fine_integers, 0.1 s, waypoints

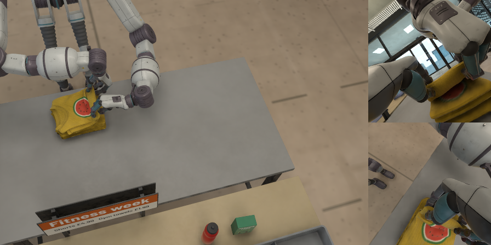R 614 94 120, 0 -63 -77, -1 77 -63, 3, tips 20 43 153, 31 65 154, 7 68 154. L 746 90 118, -1 -66 -75, 0 75 -66, 4, tips 23 -41 154, 31 -66 156, 6 -64 156. Base. Camera 1785 104 1795, -46 20 -87, 28 96 7
61379,9356,11966,191,-29577,10564,322,1974,4257,15328,3128,6450,15438,683,6789,15401,74578,8965,11782,-61,-29308,11121,372,2337,-4070,15389,3139,-6604,15567,623,-6361,15599,0,0,0

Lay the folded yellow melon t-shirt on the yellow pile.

61479,9730,11087,78,-29651,10407,19,2542,7811,13764,2834,4237,14365,704,5658,14877,74678,9240,10904,-40,-29274,11199,0,2621,-7883,13839,2799,-3985,14329,701,-5047,14836,-5,-26,0
